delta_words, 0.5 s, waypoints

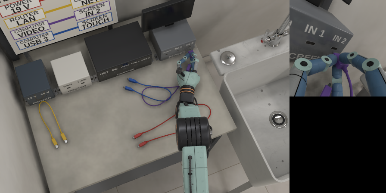R 213 1404 730, 13 4 99, 99 -1 -13, 7, tips 0 -10 145, 11 5 147, -12 5 147. Base. Camera 1454, 1 93 36, 100 -1 0

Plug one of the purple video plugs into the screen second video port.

R right 1 up 1 away 7 tipaway 0 close 7t500509495i483491490m517492490
